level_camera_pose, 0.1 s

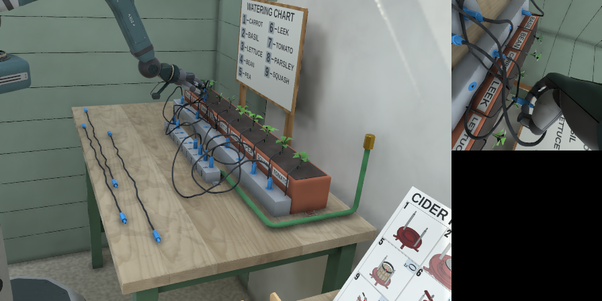R -39 429 1525, 88 45 -15, 19 -4 98, 1, tips 18 36 106, 19 59 107, 6 45 62. Base. Camera 1427, 2 39 92, 100 -6 0
R490607631588545485519496598001t500500500i500500500m500500500 B500500500

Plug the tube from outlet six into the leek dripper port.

R492620630588544484519497598000t501510495i502490494
